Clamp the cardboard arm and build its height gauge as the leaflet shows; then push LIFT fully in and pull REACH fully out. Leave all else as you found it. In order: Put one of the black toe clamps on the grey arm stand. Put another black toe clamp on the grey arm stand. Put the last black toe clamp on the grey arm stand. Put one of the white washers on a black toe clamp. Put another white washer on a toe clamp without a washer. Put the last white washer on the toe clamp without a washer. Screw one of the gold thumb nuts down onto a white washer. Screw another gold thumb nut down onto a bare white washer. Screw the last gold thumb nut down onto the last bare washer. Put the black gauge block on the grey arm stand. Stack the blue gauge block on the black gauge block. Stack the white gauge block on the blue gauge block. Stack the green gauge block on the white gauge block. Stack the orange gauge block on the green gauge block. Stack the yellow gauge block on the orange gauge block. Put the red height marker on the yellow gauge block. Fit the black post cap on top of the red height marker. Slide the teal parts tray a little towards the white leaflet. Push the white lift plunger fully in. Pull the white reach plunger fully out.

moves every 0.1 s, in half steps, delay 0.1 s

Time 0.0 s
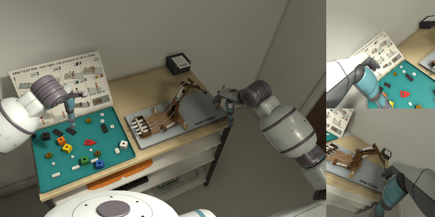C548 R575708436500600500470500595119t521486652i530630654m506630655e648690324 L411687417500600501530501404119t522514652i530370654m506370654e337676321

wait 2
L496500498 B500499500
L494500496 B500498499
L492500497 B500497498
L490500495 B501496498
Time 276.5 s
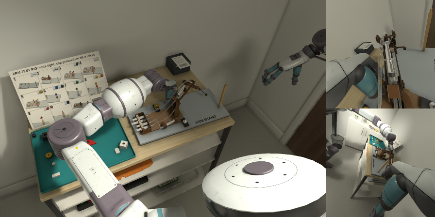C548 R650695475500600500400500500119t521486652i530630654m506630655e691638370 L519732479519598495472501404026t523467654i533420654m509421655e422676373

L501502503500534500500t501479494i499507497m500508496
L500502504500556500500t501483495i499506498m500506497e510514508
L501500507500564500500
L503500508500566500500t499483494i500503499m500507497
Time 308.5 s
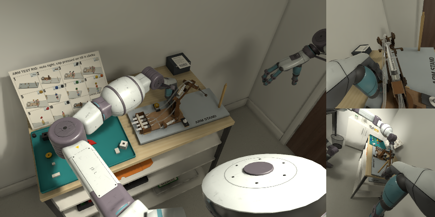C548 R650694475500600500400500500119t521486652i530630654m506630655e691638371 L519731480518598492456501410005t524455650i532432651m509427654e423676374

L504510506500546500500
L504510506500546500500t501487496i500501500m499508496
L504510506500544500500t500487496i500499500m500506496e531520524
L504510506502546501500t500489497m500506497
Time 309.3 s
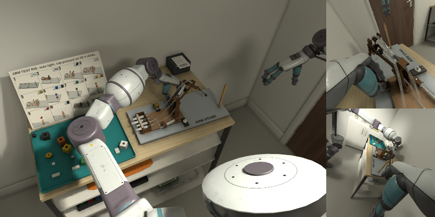C548 R650695475500600500400500500119t521486652i530630654m506630655e691638370 L519730481509598484410501457006t525456651i532431652m509428653e435685383

L506510502500542500500t498492498e552502532
L506510502500528500500
hold
hold
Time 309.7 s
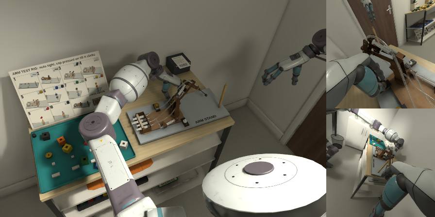C548 R650695475500600500400500500119t521486652i530630654m506630655e691638371 L520730481504598483402501480005t525456651i532431652m508430652e444685388

Li500499500
Lt498493498
Lt497497499i500497501m500498500
Lt497505501i501492502m501493502
Lt496510502i501489502m501489502
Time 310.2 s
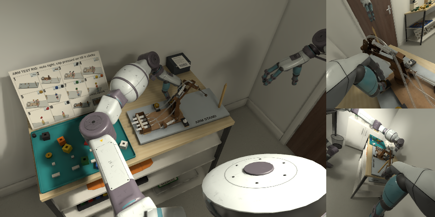C548 R650695475500600500400500500119t521486652i530630654m506630655e691638371 L519730481504598483402500480005t525456651i532430652m508430652e444685388

Lt496511502
Lt496511502m500495501
Lt495511502
Lt495511502
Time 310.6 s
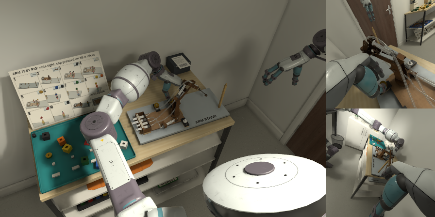C548 R651695475500600500400500500119t521486652i530630654m506630655e691638370 L521730481504598483402501480021t524460652i533419654m509419654e445685389

Lt494512502
Lt494513502
Lt494513502
Lt494514502
Lt494514502
L495514502500498500500t494514502
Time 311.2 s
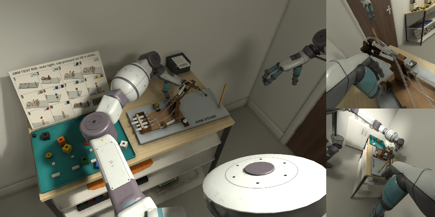C548 R650695475500600500400500500119t521486652i530630654m506630655e691638370 L520730481504598483402500480029t521468653i533419654m509418654e445685389

L497506501501480498500t500499500
L499498497500460500500t503492499
L495498496500450500500t504491499e443492466
L497498497501448498500
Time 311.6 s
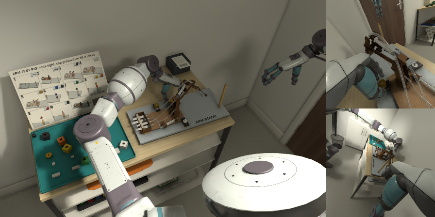C548 R650695476500600500400500500119t521486652i530630654m506630655e691638371 L520732481507598483408500461031t519470654i533419654m509418654e439686385

L496500498501448498500t502496500
L498500499501448498500e455476468
L499500497501448498500t502496499
L500500496503450499500t503495499
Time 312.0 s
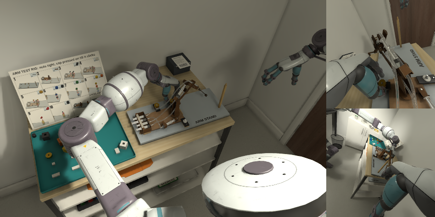C548 R650695476500600500400500500119t521486652i530630654m506630655e691638371 L519732481514598487430500428029t520469654i533419654m509418654e429682378

L499500497502450501500
L501498498500448500500t502498500i500501500m500502500e482464486
L501498498500448500500t501496500m500501500
L501500498502452501500t501490498i500504499m500504499
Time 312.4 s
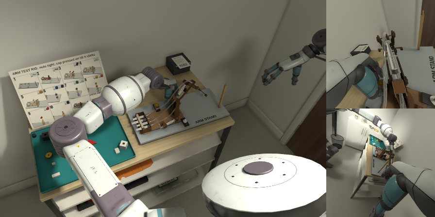C548 R650695475500600500400500500119t521486652i530630654m506630655e691638370 L519732480518598493463501407028t521467653i533419654m509419654e423675374

L502500501502470501500t502481495i499507498m500507497
Lt504471491i499512496m499511495
Lt505470490i499510497m499510496
Lt505470490i499509498m499509497
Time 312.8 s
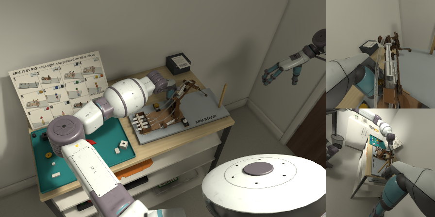C548 R650695475500600500400500500119t521486652i530630654m506630655e691639370 L519732480519598497480501402018t519464653i533426653m509425652e422673373

hold
L500500504500502500500
L501500507500518500500
L503500508500536500500i499508497m500509496e507504505
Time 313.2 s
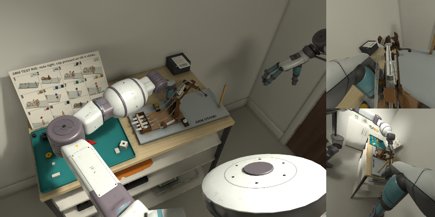C548 R650695475500600500400500500119t521486652i530630654m506630655e691639370 L519732480519598497477501403017t520463653i533426653m508425653e422673373

L503500508500544500500t504471490m500508496
L503502508500544500500t503472490i499507497
L504502506500544500500
L506500507500546500500t501473491m500507497
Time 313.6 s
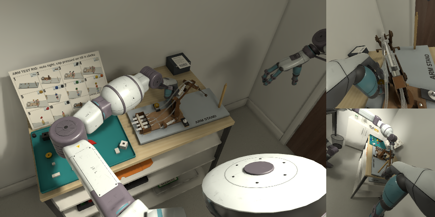C548 R650695475500600500400500500119t521486652i530630654m506630655e691638371 L519732480517598491448501414016t522463653i533427653m508426652e423675374

L506500507500546500500
L506500507500546500500t501472490m500508497
L508502508500546500500e538516529
L508502508500546500500
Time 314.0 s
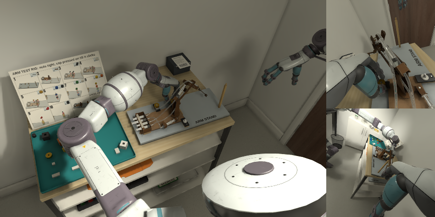C548 R650695475500600500400500500119t521486652i530630654m506630655e691638370 L519732480512598486423501436016t522463653i533427653m508426653e428681378

L508502506500546500500t499473491
L508502506500546500500
L508502506500546500500
L508502506500542500500t498475491m500507496
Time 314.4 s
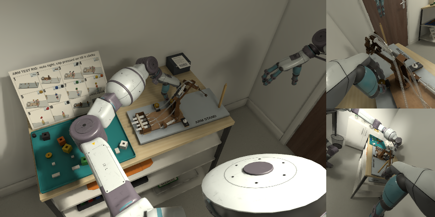C548 R650695475500600500400500500119t521486652i530630654m506630655e691638371 L519731480507598484406501465015t523462653i533427653m508427653e437684384

L509502504500528500500e538496522
Lt496479493i499503499m500506497
Lt501487496m500503499
Lt502486495m500503498
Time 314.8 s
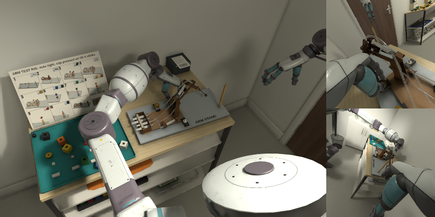C548 R650695475500600500400500500119t521486652i530630654m506630655e691638371 L519731481504598483402500480005t522454650i533429652m508428652e444684388

Li499502499
Lt501492497i500499500m500500499
Lt499503501i501494502m500494502
Lt499511503i501490503m500490503
Lt499513503
Lt499513502
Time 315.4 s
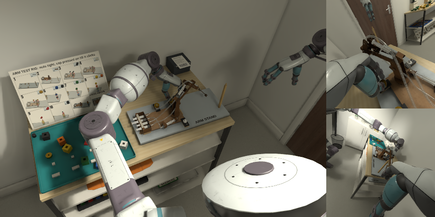C548 R650695475500600500400500500119t521486652i530630654m506630655e691638370 L520730481504598483402500480012t522456651i533424654m509423653e444684388

Lt499512502
Lt499512502
Lt499513503
Lt499514503
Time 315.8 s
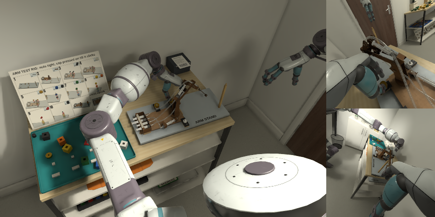C548 R651695475500600500400500500119t521486652i530630654m506630655e691638370 L521730481504598483402500480021t522461652i533419655m509419654e445684389

Lt499514503
Lt499514502
Lt499515502
L494514500498498499500
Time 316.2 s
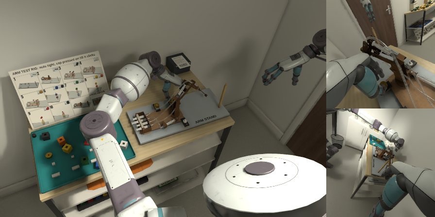C548 R650695475500600500400500500119t521486652i530630654m506630655e691638370 L521730481504598483402501480023t522463652i533419655m509419654e445684389

L494514500498480499500t499515502
L496506500501460498500t500499500
L494498498501450498500t500491499e439490464
L497496497501448498500t501490499
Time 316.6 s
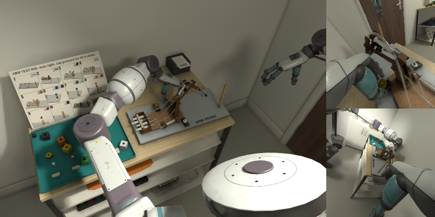C548 R650695476500600500400500500119t521486652i530630654m506630655e691638371 L520732481507598483408500461036t521475654i533419655m509419654e439684385

L499496497501448498500t500493499
L498500499501448498500
L498500499501448498500t501496500e462470471
L499498497502448501500
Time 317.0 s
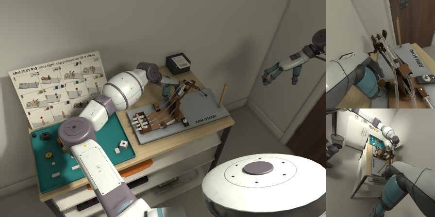C548 R650695476500600500400500500119t521486652i530630654m506630655e691638370 L519732481514598487430501429029t520469653i533419655m509419654e429681378

L502498496502448501500t502495499
L502500496502448501500t502497499i500502500m500501500
L498500499502448501500t501495499i500501500e490464492
L500498500503452499500t502491498i500503499m500503499
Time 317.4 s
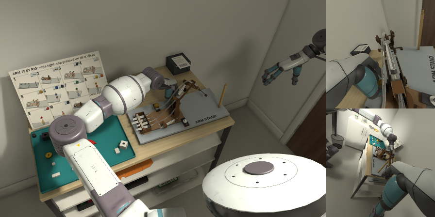C548 R650695475500600500400500500119t521486652i530630654m506630655e691638370 L519732480518598494463501407027t520467653i533420655m509419654e423673374

L502498501500470500500t502481496i499507498m500506498
L502498501500490500500t504472491i499512496m500511495
Lt505469490i499511497m500511496
Lt506470490i499511497
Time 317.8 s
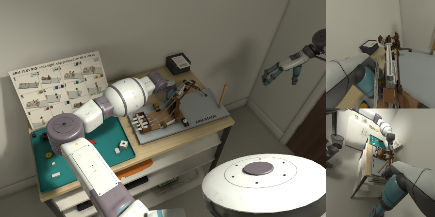C548 R650695475500600500400500500119t521486652i530630654m506630655e691638371 L519732480520598497480501402017t518463652i533425653m509425652e422670373

hold
L504498506502504501500
L504498506501520503500
L503498508499536502500t506471490i498509497
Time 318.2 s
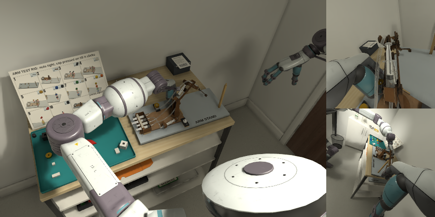C548 R650695475500600500400500500119t521486652i530630654m506630655e691638371 L519732480519598497477502403017t519463653i534426654m509425653e422670373

L505500509500544500500
L506500507501544498500t504472490m499506497
L506498507500546500500t503473491i499509497e516522513
L508500508500546500500t501473491m500505498e524522521
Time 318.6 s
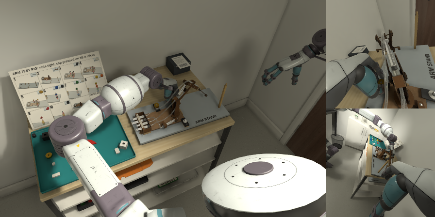C548 R650695475500600500400500500119t521486652i530630654m506630655e691638371 L519732480517598492449501414017t522463653i533425654m508426652e423674374

L508498508500546500500e528526522
L508498506498546499500t499473491i498508497e533526525
L508500506498546499500t498474491m500504498e540520529
L508500506501546498500
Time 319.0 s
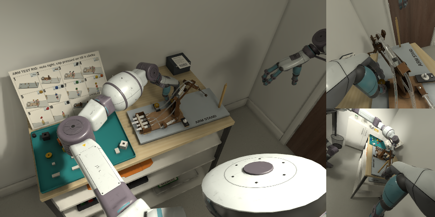C548 R650695475500600500400500500119t521486652i530630654m506630655e691638370 L519732480512598486423501436016t524463653i533425654m508427652e428679378

L509498504501546498500
L509498504500546500500
L509498504499548502500t496473490
L509498504500544500500
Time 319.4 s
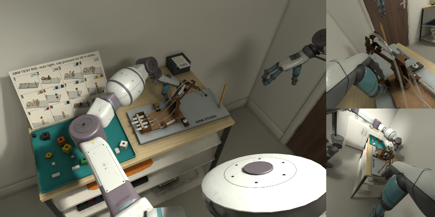C548 R650695475500600500400500500119t521486652i530630654m506630655e691638370 L519732481507598484407501464016t525462653i533425654m508427652e436683384

L509498504498528499500
Lt494473490i499511496
hold
L508500501500504500500t493473490
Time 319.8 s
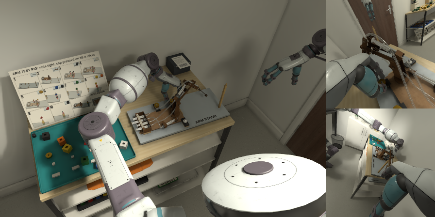C548 R650695475500600500400500500119t521486652i530630654m506630655e691638371 L519732481505598482402501479016t525462653i533425654m508427652e443684388

hold
Lt496480494i499507498m501503499
Lt498493498i500502499m500501499
Lt500501500i500499500m500499500
hold
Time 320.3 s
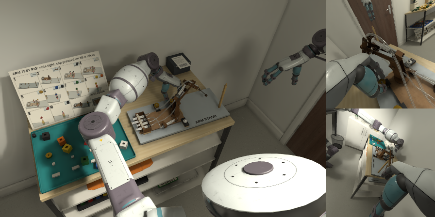C548 R650695475500600500400500500119t521486652i530630654m506630655e691638371 L519732481504598482402501479016t525463653i534425653m508427652e444684388

Li500498500m500498500
Lt499498499i500498500m500498500
Lt499499499i500498500m500497500
Lt499498499
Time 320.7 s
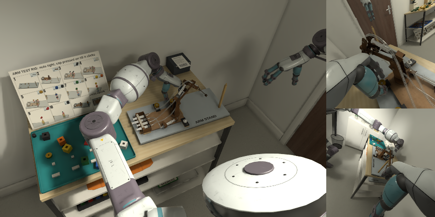C548 R650695475500600500400500500119t521486652i530630654m506630655e691638370 L520732481504598482402501480022t526467654i534423653m508425652e444684388

hold
Lt499497499
hold
L501498503502498501500t499496499e496492498
L499498502502482501500e477492488
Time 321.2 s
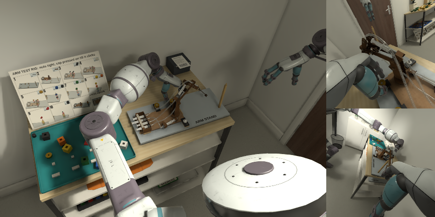C548 R650695475500600500400500500119t521486652i530630654m506630655e691638370 L520732481504598482402501480024t526467653i534422653m508423652e444684388

L500498500500464500500
L498500499501456498500t498495499e449492470
L498500499501454498500
L499500497501454498500
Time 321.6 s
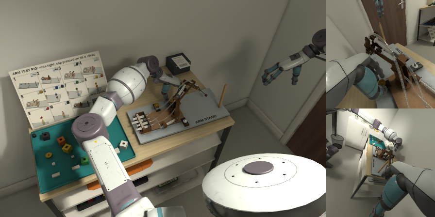C548 R650695476500600500400500500119t521486652i530630654m506630655e691638371 L520732481508598484409500459024t524467653i534422653m508423652e437682384

L499500497501454498500t501495499e458480472
L499500497501454498500t503495500
L501500498503454499500t500499501i500498502m501497503
L502500496502456501500t500498500i500497501m501496502
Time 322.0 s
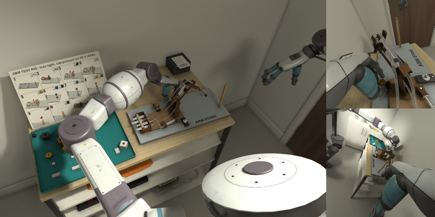C548 R650695476500600500400500500119t521486652i530630654m506630655e691638371 L519732481514598487429501430023t521466653i534422653m508423652e428678378

L502500496500458500500t501491498i499501500m501500501e481464483
L500500500501474498500t502481495i499507498m500506498
Lt503472491i498512496m500511495
L501500503t503471490m499510495
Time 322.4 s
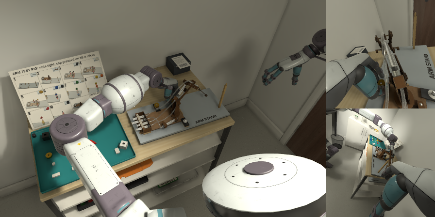C548 R650695475500600500400500500119t521486652i530630654m506630655e691638370 L519732480517598492451501413022t521465653i533423654m509422653e424672375

Lt503471490i499509497m499510496
hold
L502500505501502503500
L504500506501518503500
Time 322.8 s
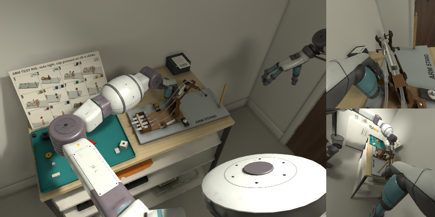C548 R650695475500600500400500500119t521486652i530630654m506630655e691638371 L519732480518598492451501413016t521462652i533427652m508425652e423672374

L504500506500538500500
L503502508500546500500
L506502507500548500500
L506506507500548500500t499477492i499505499m500507497
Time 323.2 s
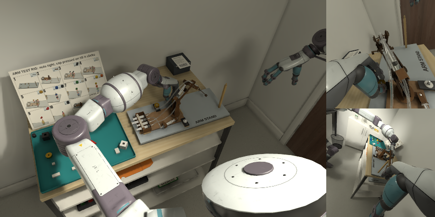C548 R650695475500600500400500500119t521486652i530630654m506630655e691638371 L519731480515598489434501425012t525460652i533429652m508426652e426677376

L507510505500548500500t499482493e542522530
L507508503500548500500e545516532
L507508503500548500500t497483494e551516534
L507508503500548500500t496485495i500502499m501503499e553514533
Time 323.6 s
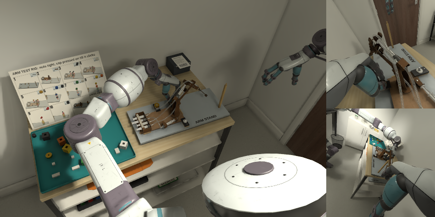C548 R650695475500600500400500500119t521486652i530630654m506630655e691638371 L519731481509598485412501452004t529454651i532430652m508429651e434681382

L508508501500546500500t495487495m501502499e555510534
L508508501500530500500t493489496i500501499m501501500e538508522
Lt492491497i500501500m501500500e518506509
Lt491491497m500499500
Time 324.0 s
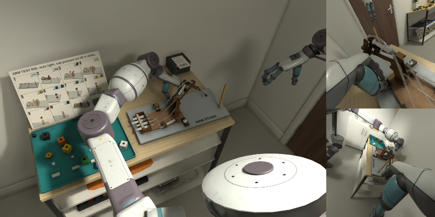C548 R650695476500600500400500500119t521486652i530630654m506630655e691638371 L519731481504598483402501479004t532454651i532430652m508430651e443682388

hold
Lt494492498i500499500
Lt493496499i501497501m501497502
Lt491505501i501492502m501493503
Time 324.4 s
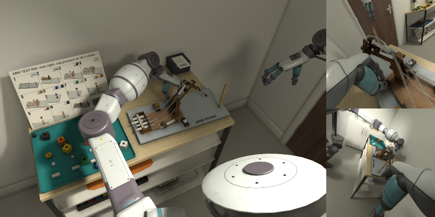C548 R650695475500600500400500500119t521486652i530630654m506630655e691638370 L519731481504598483402500479005t532454651i532430652m508429651e444682388

Lt490511502i501490502m501490503
L502510501t490511502
Lt489511502i500495501
Lt488511501i500498500
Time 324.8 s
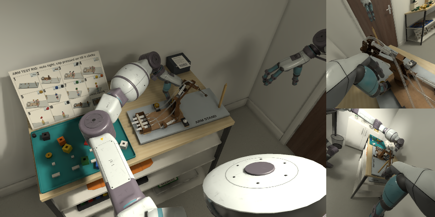C548 R651695475500600500400500500119t521486652i530630654m506630655e691638370 L521730480504598483402500480020t529460652i533420654m509419654e444682388

Lt487511501
Lt488511501
Lt493506500
Lt501499500
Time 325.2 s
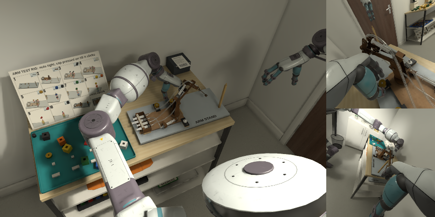C548 R650695476500600500400500500119t521486652i530630654m506630655e691638371 L520732481504598483402500480032t516471653i533418654m509419654e444683388

Lt505495500
Lt506495500
L500498500t504496500
L501488503t503497500
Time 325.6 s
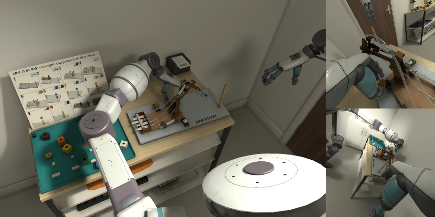C548 R650695475500600500400500500119t521486652i530630654m506630655e691638370 L520732481504598483402501480029t519468653i533418654m509419654e444683388

L503476503
L504468502t502497499
L498468499t501501500i500498500m500497500
L475472492t500506500i500494500m500494500e480484490
